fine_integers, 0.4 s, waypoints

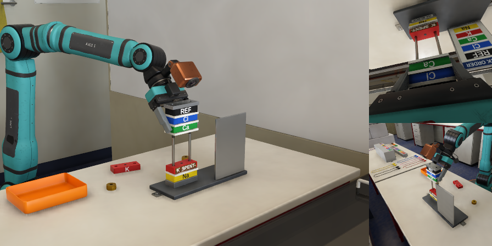R 810 -92 184, 60 -22 -77, 34 94 0, 88. Camera 1418 -1216 521, -45 85 -25, 88 47 0
81003,-9193,18419,4230,24167,-1516,8769

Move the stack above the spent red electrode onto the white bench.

80963,-9159,20144,4228,24133,-1521,7700
